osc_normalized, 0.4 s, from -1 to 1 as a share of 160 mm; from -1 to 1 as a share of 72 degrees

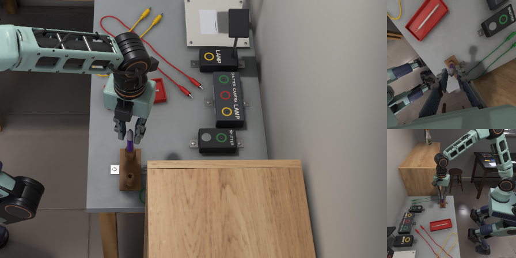R 478 160 115, 0 0 -100, 100 2 0, 24. Camera 719 -549 1356, -7 52 -85, 96 27 8

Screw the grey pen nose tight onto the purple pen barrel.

[0.002, -0.005, 0.001, -0.001, 0.000, 0.406, 0.65]
